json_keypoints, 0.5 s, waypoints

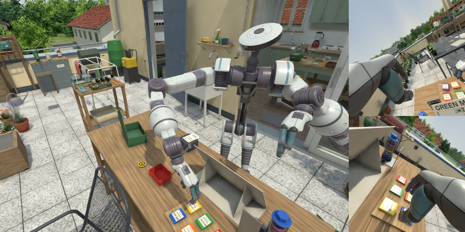R 746 -241 149, 0 0 -100, 66 75 0, 69, tips 21 13 153, 30 103 155, 6 103 154. L 707 105 467, 38 -14 -91, -85 33 -40, 23, tips 21 -28 153, 23 -88 154, 9 -54 93. Base. Camera 1346 -105 934, -83 -28 -49, -31 95 -2
{"right": {"points": [745.4, -241.8, 269.1, 716.3, -274.8, 148.9, 775.4, -208.1, 149.3], "thumb": [21.2, 13.4, 153.3], "index": [29.8, 102.8, 154.8], "middle": [5.5, 103.1, 154.4]}, "left": {"points": [661.7, 122.2, 576.5, 688.6, 112.0, 458.1, 725.2, 98.0, 475.4], "thumb": [21.0, -28.0, 153.0], "index": [22.5, -88.4, 154.4], "middle": [8.7, -54.2, 93.2]}, "base": [0.0, 0.0, 0.000]}

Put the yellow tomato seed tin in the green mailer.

{"right": {"points": [726.1, -222.0, 184.1, 698.1, -254.6, 63.5, 757.1, -188.0, 64.6], "thumb": [20.6, 13.3, 153.3], "index": [29.8, 102.7, 154.9], "middle": [5.5, 103.1, 154.3]}, "left": {"points": [661.6, 122.2, 576.6, 688.6, 112.0, 458.1, 725.2, 98.0, 475.4], "thumb": [21.2, -27.8, 153.1], "index": [22.4, -88.6, 154.4], "middle": [8.7, -54.2, 93.8]}, "base": [-0.1, -0.1, 0.000]}
